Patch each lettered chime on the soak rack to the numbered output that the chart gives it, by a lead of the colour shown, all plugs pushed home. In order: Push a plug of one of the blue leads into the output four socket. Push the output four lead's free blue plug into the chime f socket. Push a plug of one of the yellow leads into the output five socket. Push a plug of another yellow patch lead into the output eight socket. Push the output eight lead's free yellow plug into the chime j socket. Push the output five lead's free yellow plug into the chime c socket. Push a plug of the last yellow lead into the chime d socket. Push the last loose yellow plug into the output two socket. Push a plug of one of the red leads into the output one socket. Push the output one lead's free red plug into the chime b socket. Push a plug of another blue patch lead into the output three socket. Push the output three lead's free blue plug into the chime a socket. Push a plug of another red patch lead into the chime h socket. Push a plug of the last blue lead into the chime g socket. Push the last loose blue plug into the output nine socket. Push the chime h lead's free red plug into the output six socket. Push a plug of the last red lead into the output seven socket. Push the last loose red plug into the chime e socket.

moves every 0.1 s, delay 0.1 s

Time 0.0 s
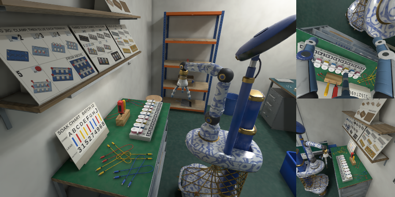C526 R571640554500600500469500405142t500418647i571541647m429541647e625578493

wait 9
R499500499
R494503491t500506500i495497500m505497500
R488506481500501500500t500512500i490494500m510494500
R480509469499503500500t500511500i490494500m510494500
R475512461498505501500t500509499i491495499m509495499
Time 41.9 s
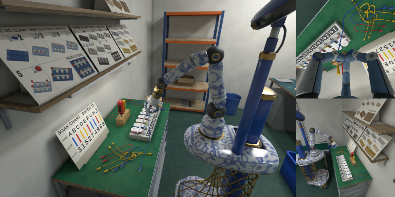C526 R501643490469593521406473479001t500491633i506503629m493507633e586540463

R510516544517499492500
R510516544517498491500
R510516544517498491500
R510516543518499491500
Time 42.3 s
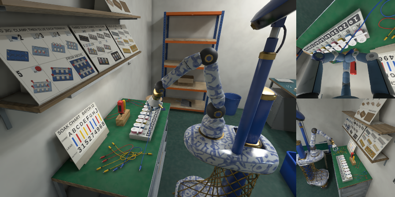C526 R505650508479589541404490473001t500491632i506503629m493507633e577543464

R511518543518499490500
R510519542517499490500
R510521542517499490500
R509524541517499490500
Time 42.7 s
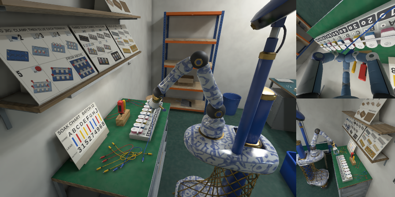C526 R510657527490579560405510471001t500491632i506503629m493507633e563549463

R509527539517499490500
R508531535516499490500
R507535531515499491500
R505538524512499493500
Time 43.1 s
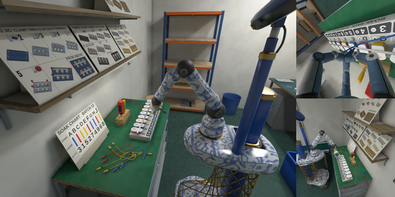C526 R514671545501563578409533475001t500491632i506503629m493506633e543564461

R504537517507499496500
R503531510
R502523505502500500500
R500513501
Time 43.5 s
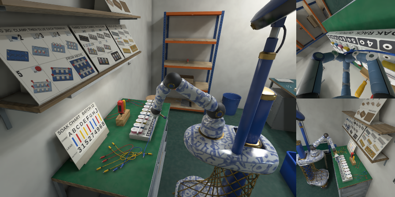C526 R516683550503558581410538477001t500491632i506503629m493507633e532578460

R500506500
R500502500
hold
hold
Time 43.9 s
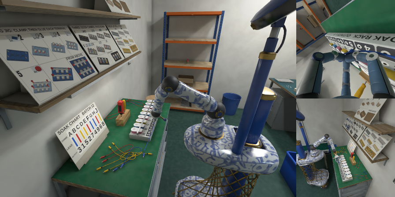C526 R515685550503557582410538477001t500491632i506503629m493507633e531580460

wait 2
R499502500
R497505499
R496507499499499500500
R496506500
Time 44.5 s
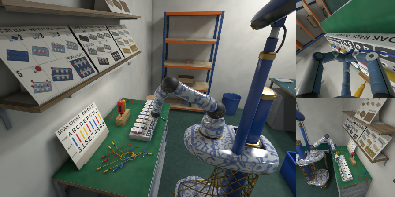C526 R514687550503557582410538476001t500491632i506503629m493507633e530581460

R497506501
R497505503
R498505503
R498504504
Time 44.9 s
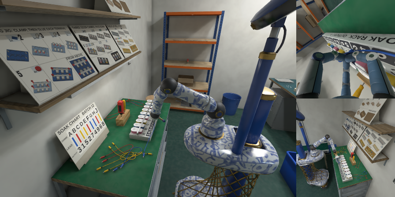C526 R513690551502558582410537476001t500491632i506503629m493507633e529583461

R498503503
R498502503
R499502503
R499502503
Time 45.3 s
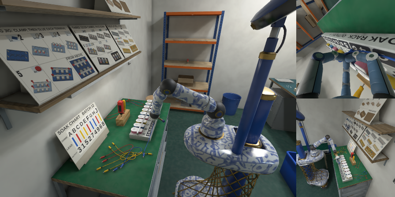C526 R513691552502558582410537476001t500491632i506503629m493507633e529584462

R499502501499500500500
R500502499497500500500
R501502499495500500500
R501502498493500500500
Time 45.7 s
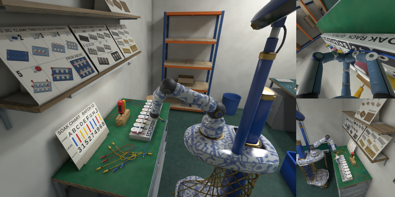C526 R513691552502561579410537475001t500491632i506503629m492506633e529583464

R501502498492500500500
R500502498492500500500
R500502499494500500500
R499502499495500500500
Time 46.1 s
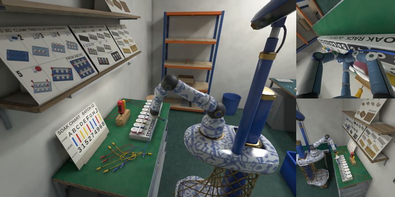C526 R513691551502568573410534472001t500491632i506503629m492506633e532579468

hold
R500502500
hold
hold
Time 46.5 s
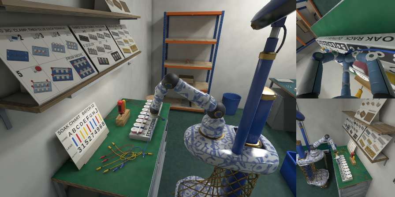C526 R513691551503570572410533471001t500491632i506503629m492506633e533578469

R500503500
R500504500
R500505500
R500507500
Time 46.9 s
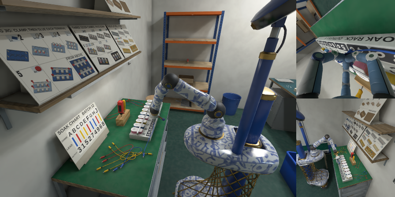C526 R513692551503569572410533471001t500491632i506503629m492506633e532579469

R500507500
R500508499
hold
hold
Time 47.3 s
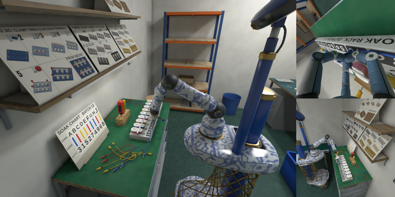C526 R513693551502569572410533471001t500490632i506503629m492506633e532580469

R500502500
R500500499
R500499499
hold
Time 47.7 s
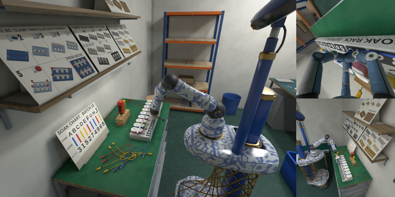C526 R513693551503570572410533471001t500491632i506503629m492506633e532579469

R500499499t500507496i497499498m509494493
Rt500506497i498499499m507494495
hold
Rt500505497i499499499m507494495
Rt500504497i500499500m506495496
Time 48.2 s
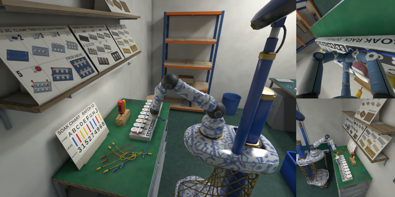C526 R513693551503570572410533471001t500491633i506503630m492506634e532579469

hold
Ri499500500m505495496
Rt500501498i502501501m502497497
Rt500495499i506504502m497500498
Rt500492499i509505502m493503498
Rt500491501m492503500
Rt500495501m494503501
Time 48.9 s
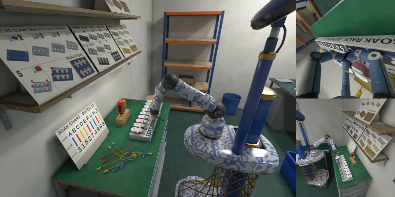C526 R513693551502570572410533471015t500484632i513508632m487508632e532579469

Rt500498500i503502501
hold
R500499499i503502501
R499493492
R498486482i503501501
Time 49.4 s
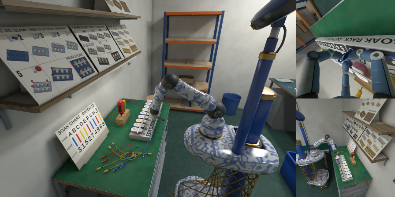C526 R513692550503570572410533471020t500482632i515509632m484509633e533578468

R496482469497500500500i501500501
R493482459493500500500
R490488456486500499500i499500500
R488494456480499499500
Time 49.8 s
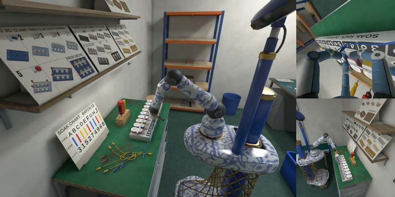C526 R511685536502574567410531468021t500482632i517509633m484509633e541567467

R487497458477499499500
R486497458475499499500
R486498458475499500500
R486499458474498500500
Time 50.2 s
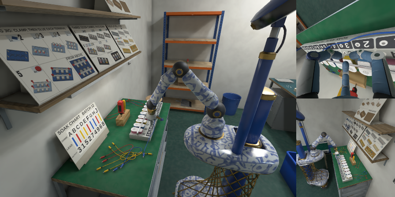C526 R505685518502591541411521459021t500482632i516510633m484509633e550561478

R486499457474498500500
R485499458474499500500
R486500458474499501500
R486500458474499501500
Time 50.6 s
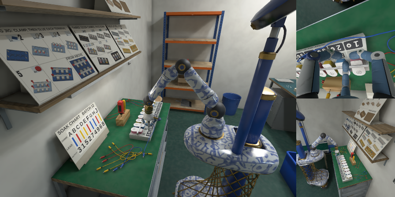C526 R499685497502600504412503452021t500482632i516510633m484509633e553562490

R487500458474498501500
R486500458474498501500
R486501458474499501500
R486501458475499501500
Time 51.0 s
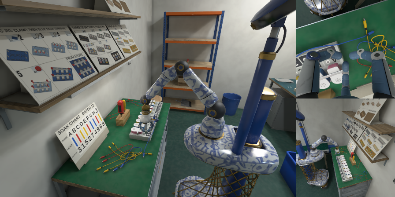C526 R494685481501596474413488451021t500482632i516510633m484509633e553570502

R487503458479499501500
R488505461484500501500
R491510471491500501500
R495513483
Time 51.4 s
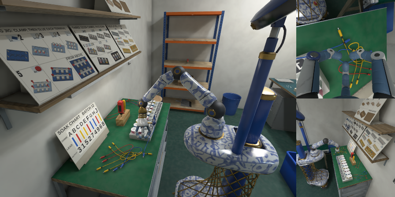C526 R489686464501587450414475455021t500482632i516510633m484509633e549580507

R497510493
R498506497
hold
hold
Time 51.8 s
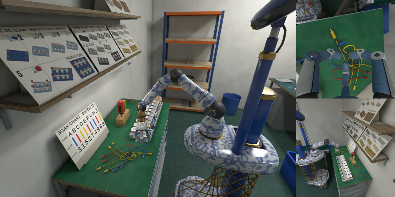C526 R488690461501586449414474455021t500482632i516510633m484509633e547582507

hold
R503509490500505500500
R505519479500509500500
R506526472500513500500
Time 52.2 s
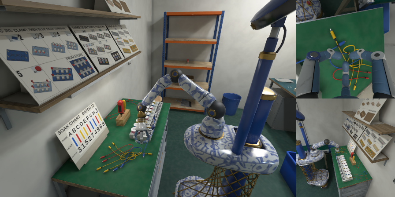C526 R489694457498586449412474461021t500482632i516510633m484509633e546583506

R506527473500514500500
R505525480500512500500
R503522488500508500500
R501517495
